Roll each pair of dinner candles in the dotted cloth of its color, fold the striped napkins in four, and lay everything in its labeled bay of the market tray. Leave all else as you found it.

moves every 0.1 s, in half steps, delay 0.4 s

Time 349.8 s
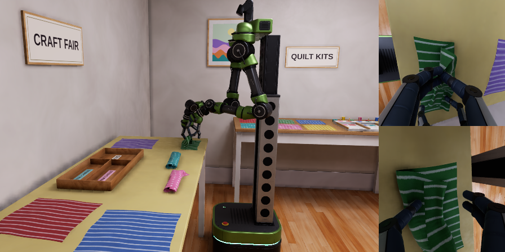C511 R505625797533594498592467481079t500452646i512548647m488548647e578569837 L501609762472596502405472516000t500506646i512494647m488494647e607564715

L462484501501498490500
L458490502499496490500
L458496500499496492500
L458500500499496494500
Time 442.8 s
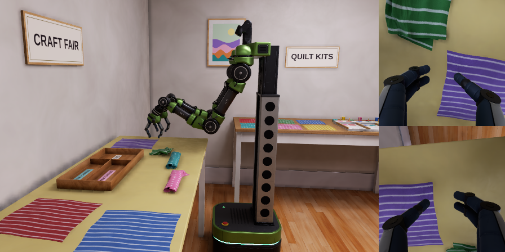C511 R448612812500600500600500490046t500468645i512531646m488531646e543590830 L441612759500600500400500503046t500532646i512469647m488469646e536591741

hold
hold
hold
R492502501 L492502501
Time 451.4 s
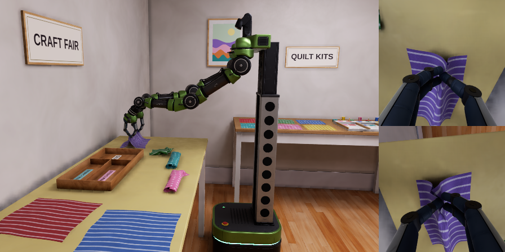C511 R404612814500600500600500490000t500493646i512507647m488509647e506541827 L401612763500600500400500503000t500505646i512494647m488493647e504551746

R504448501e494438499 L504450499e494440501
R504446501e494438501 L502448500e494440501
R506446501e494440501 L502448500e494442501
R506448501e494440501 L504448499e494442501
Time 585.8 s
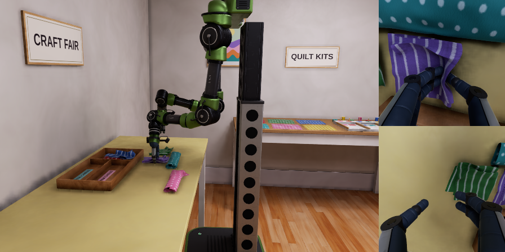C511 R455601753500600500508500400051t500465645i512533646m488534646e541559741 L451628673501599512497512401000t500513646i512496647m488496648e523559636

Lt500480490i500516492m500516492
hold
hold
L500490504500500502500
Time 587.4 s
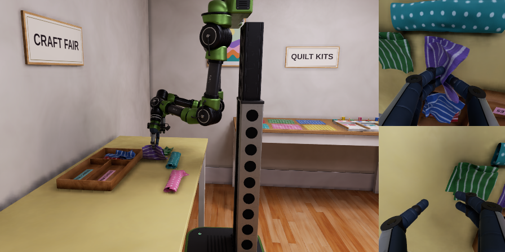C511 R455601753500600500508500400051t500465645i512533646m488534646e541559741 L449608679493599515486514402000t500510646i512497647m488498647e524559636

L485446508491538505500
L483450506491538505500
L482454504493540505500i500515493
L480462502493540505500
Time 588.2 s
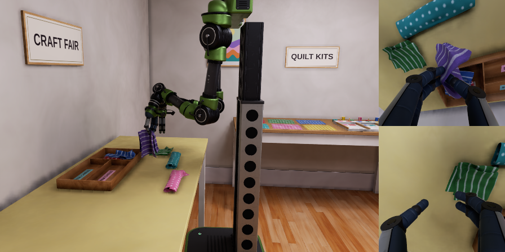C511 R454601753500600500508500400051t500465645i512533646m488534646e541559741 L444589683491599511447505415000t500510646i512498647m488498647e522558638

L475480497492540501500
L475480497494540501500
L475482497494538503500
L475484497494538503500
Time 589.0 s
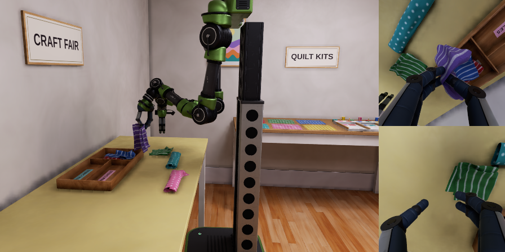C511 R454601753500600500508500400051t500465645i512533646m488534646e541559741 L435581682493600506414497449000t500510646i512498647m488498647e519558640

L473494495494540501500
L473496495494540503500
L473498493496540502500
L475498495496536502500
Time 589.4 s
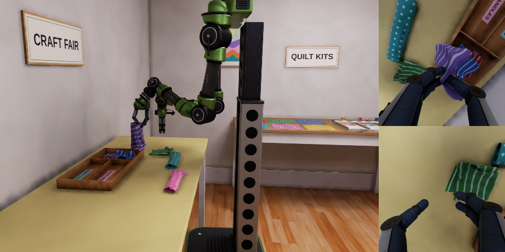C511 R455601753500600500508500400051t500465645i512533646m488534646e541559741 L431579682493600503404494471000t500510646i512498647m488498647e518558640

L477498495496532500500
L485498496496524500500
L490498497498516500500
hold
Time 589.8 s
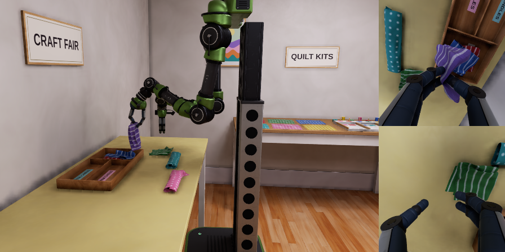C511 R454601753500600500508500400051t500465645i512533646m488534646e541559741 L426579681493600502400493495000t500510646i512498647m488498647e516557640

hold
hold
hold
hold
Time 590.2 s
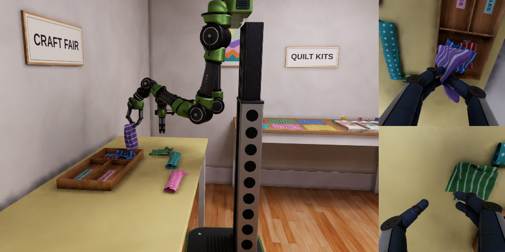C511 R454601753500600500508500400051t500465645i512533646m488534646e541559741 L423579680493600501401493509000t500510646i512498647m488498647e514557640

L502498498
L502498496
hold
hold
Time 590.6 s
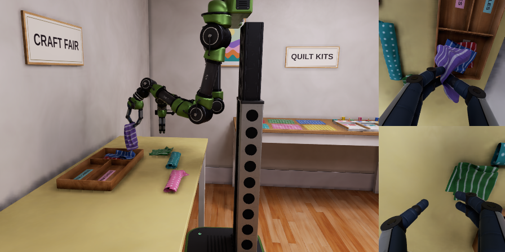C511 R455601753500600500508500400051t500465645i512533646m488534646e541559741 L422579680493600501401493509000t500510646i512498647m488498647e514557640

hold
hold
hold
L500508500
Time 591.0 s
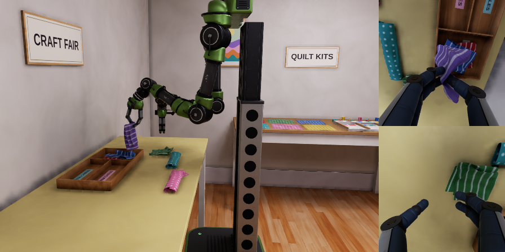C511 R455601753500600500508500400051t500465645i512533646m488534646e541559741 L422579680493600501401493509000t500510646i512498647m488498647e514557640

L496520498500502498500
L490534497500502496500
L484544498499500494500
L476548499499500494500
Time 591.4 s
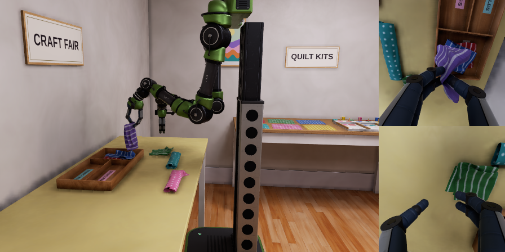C511 R455601753500600500508500400051t500465645i512533646m488534646e541559741 L422579680493600501401493509000t500510646i512498647m488498647e514557640

L470548500499500492500
L464544502499500490500
L460542503501500490500
L456538503501500490500
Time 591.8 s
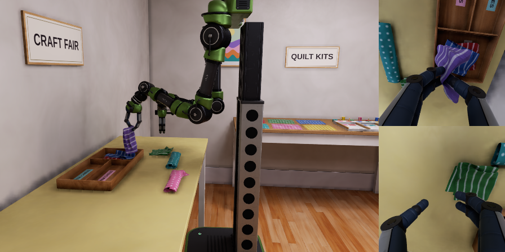C511 R455601753500600500508500400051t500465645i512533646m488534646e541559741 L420586680496600500401496510000t500510646i512498647m488498647e513557640

L456538503499500488500
L456536503499500490500
L458536503499500492500
L458536503501500494500
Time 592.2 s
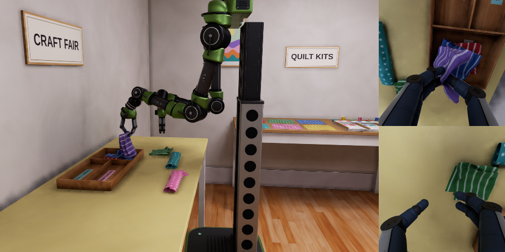C511 R454601753500600500508500400051t500465645i512533646m488534646e541559741 L413594680503600500401503510000t500510646i512498647m488498647e505555643

L458538503499500494500
L456538503499500494500
L458538503499500494500
L458538503
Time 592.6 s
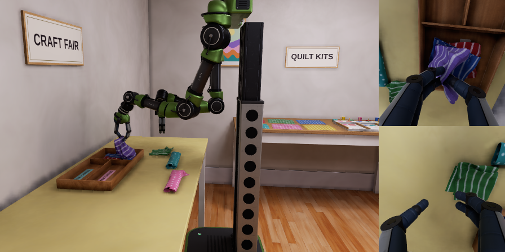C511 R454601753500600500508500400051t500465645i512533646m488534646e541559741 L406600681508600499401508510000t500510646i512498647m488498647e499552645

L458538503502500496500
L456536503500500496500
L456534503499500494500
L458530503
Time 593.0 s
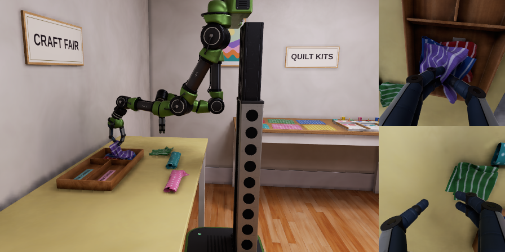C511 R454601753500600500508500400051t500465645i512533646m488534646e541559741 L398607682513599499401513510000t500510646i512498647m488498647e490548648

L464526502
L474518501502500500500
L484512502
L492504501500500500500
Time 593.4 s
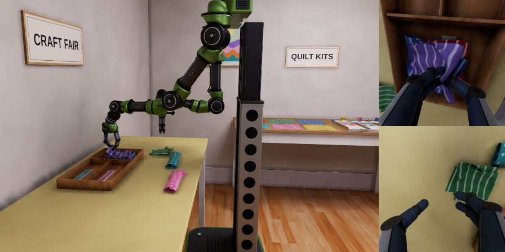C511 R455601753500600500508500400051t500465645i512533646m488534646e541559741 L389614683517599499402517510000t500510646i512498647m488498647e477539651

L498500500
hold
hold
hold
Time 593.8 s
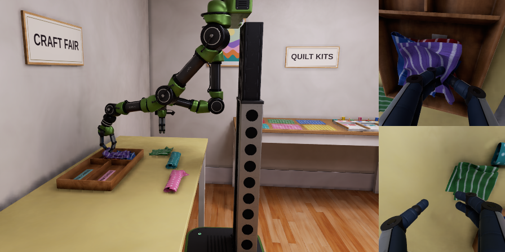C511 R454601753500600500508500400051t500465645i512533646m488534646e541559741 L385617683517599499402517510000t500510646i512498647m488498647e472535653

hold
L502502500t500483492i500513493m500513493
L502504500t500494496i500501497m500501497
L500504498t500511500i500483500m500483500
L498500498t500521500i500478499m500478499
L498492498500500502500t500523501i500475500m500475500
L496484498500500504500t500514500m500482500
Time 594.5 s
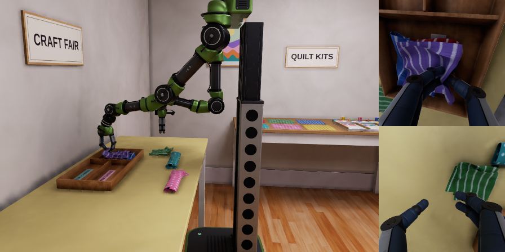C511 R455601753500600500508500400051t500465645i512533646m488534646e541559741 L385617683517599499402517510000t500510646i512498647m488498647e471534653

L492474499501500510500t500505500m500490500
L488468499502500514500
L490464499502500516500m500499500
L496464500502500514500
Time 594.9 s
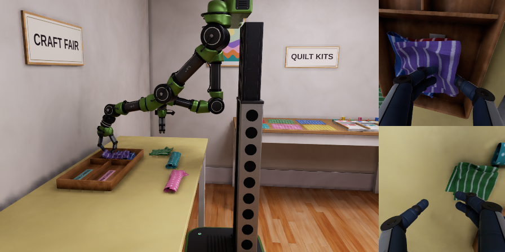C511 R454601753500600500508500400051t500465645i512533646m488534646e541559741 L384618683517599499402517510030t500526646i512479646m488480646e470533653

L502462498501500512500
L507462495499500510500
L513464488499498508500
L516468486501496508500
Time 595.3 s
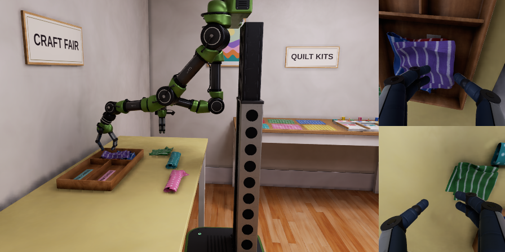C511 R455601753500600500508500400051t500465645i512533646m488534646e541559741 L382612683509600500401509510044t500531646i512470646m488470646e475538652

L522472481501494506500
R502498498 L524474479501494506500
L526474479501494506500
L526476479501494506500
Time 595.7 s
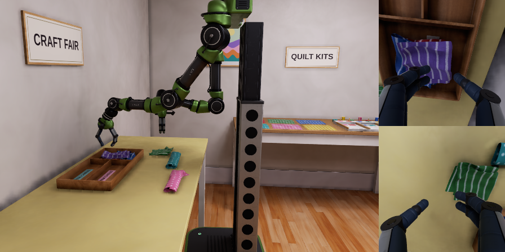C511 R455601753500600500508500400051t500465645i512533646m488534646e541559741 L383607683503600500401503510044t500531646i512470646m488470646e479541650

L526476479500494504500
L524476479500494504500
L524478481500496504500
L520480484500496504500
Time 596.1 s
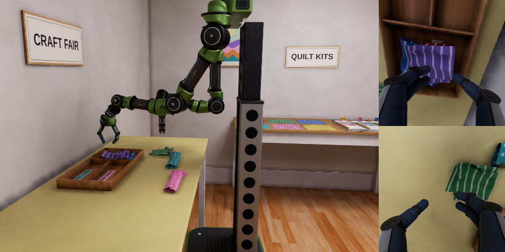C511 R455601753500600500508500400051t500465645i512533646m488534646e541559741 L387602679499600500400499506044t500531646i512470646m488470646e487547647

L517484488
L511490491500498502500
L507494495
hold
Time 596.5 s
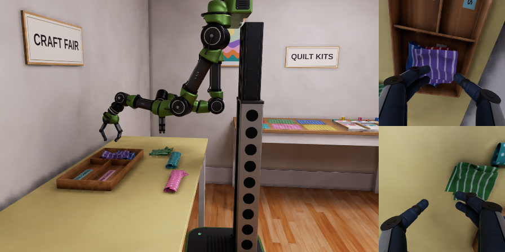C511 R454601753500600500508500400051t500465645i512533646m488534646e541559741 L390598676496600501400496503044t500531646i512470646m488470646e491549645

hold
hold
L516498486500498500500t500504500i500495500m500496500
L535498472500496500500t500513500i500487500m500487500
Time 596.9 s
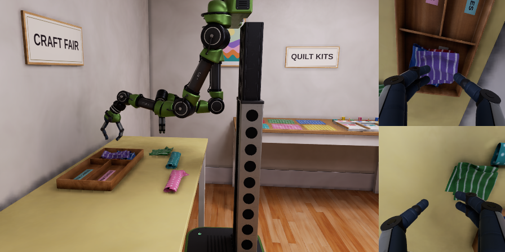C511 R455601753500600500508500400051t500465645i512533646m488534646e541559741 L392596674495600501400495501044t500531646i512470646m488470646e494550644

L559500451t500514500i500486500m500486500
L577500436500494500500m500489500
L588500427500494498500
L594500426500492498500
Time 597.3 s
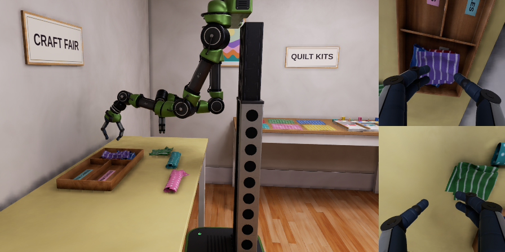C511 R454601753500600500508500400051t500465645i512533646m488534646e541559741 L394596672495600501400495501052t500535646i512466646m488466646e496551643

L596500428500492498500
R502500498 L599502434500492498500
R501504488500502500500 L602502442
R501508474 L605504451500496496500
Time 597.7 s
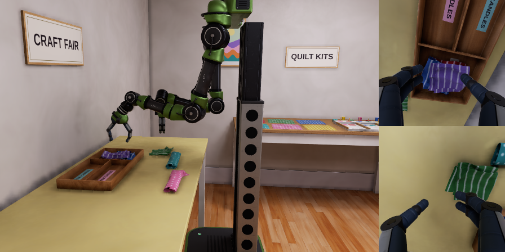C511 R455601753500600500508500400051t500465645i512533646m488534646e541559741 L408596661495600501400495497073t500546646i512456646m488456646e510557637

R501514456502506502500 L610506463
R501518441504506502500 L614508472
R500522434504508502500 L617510482
R500522430504508502500 L617512488500500496500
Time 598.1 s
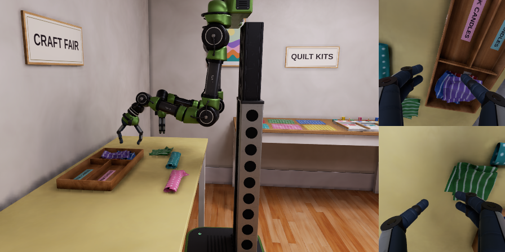C511 R454602752500600500507500400051t500465645i512533646m488534646e541559741 L423597651496600501400496493073t500546646i512456646m488456646e523559633

R502522429504508504500 L618512492
R502524429504508504500 L616512494500500496500
R502524429502508502500 L608510495
R500526430502508502500 L596510495
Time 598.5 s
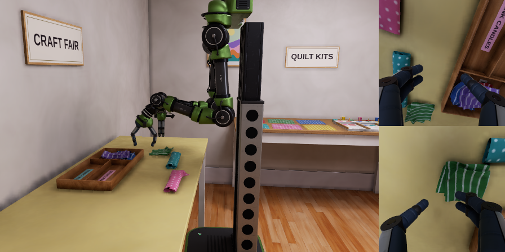C511 R454606740499600503503503400051t500465645i512533646m488534646e539559742 L445599646497600501400497493073t500546646i512456646m488456646e547558627

R500528432502508502500 L572506495500500498500
R500532434504506502500 L548506498
R501538437502506502500 L524502499
R499542442
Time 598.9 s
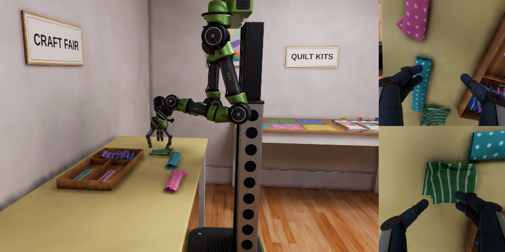C511 R454609729498600506498506400051t500465645i512533646m488534646e536559741 L462600646499600500400499493073t500546646i512456646m488456646e561554622

R500544450500502500500 L504500502
R499540458
R500532470
R500524482
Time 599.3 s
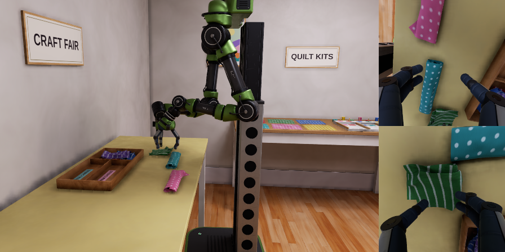C511 R454616717497600508494508401051t500465645i512533646m488534646e529559737 L470601645499600500400499493073t500546646i512456646m488456646e569550617

R501522492
R502524498
R502524500
R502522500
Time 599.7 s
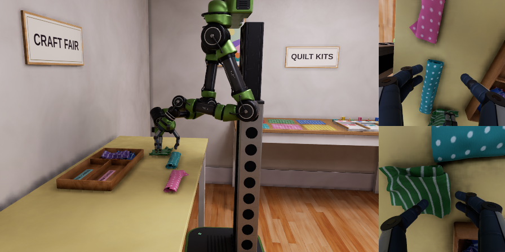C511 R454622711497600509494508401051t500465645i512533646m488534646e527558735 L470601645500600500400500493073t500546646i512456646m488456646e569550617

R502518500
R502512500
hold
R502504502
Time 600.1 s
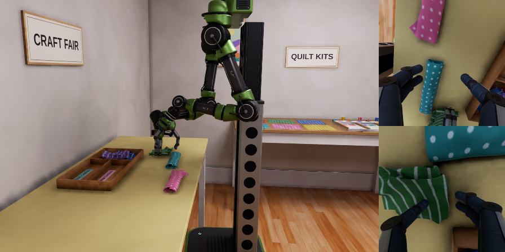C511 R454626710497600508494508401051t500465645i512533646m488534646e526558734 L470601645500600500400500493073t500546646i512456646m488456646e569550617

hold
Ri500502501
hold
hold
hold
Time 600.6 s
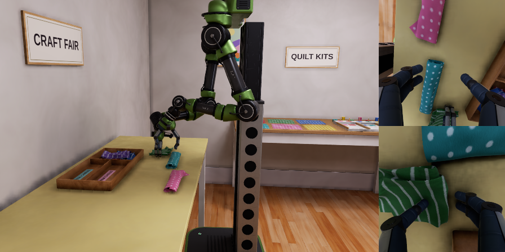C511 R454628710497600508494508400051t500465645i512533646m488534646e525558734 L470601645500600500400500493073t500546646i512456646m488456646e569550617

Ri500503501 L500498502
hold
Ri500503501
Ri500503502 L500500502
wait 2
R502504504t500505500i500496500m500495500
R503504506i500495500
R503504508
R501504510t500505500i500495500m500496500
R503504512i500495500m500496500
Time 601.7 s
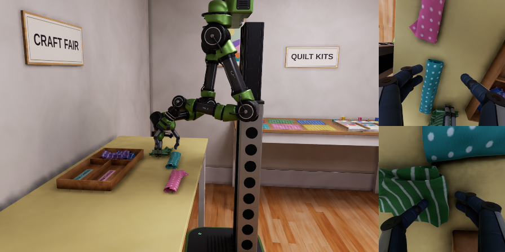C511 R454628710497600508494507400051t500465645i512533647m488534646e525558734 L470601645500600500400500493073t500546646i512456646m488456646e569550617

R503504512t500504500m500496500
R503502512t500504500i500495500m500496500
R503502512t500504500m500496500
R503502512t500504500i500496500m500496500
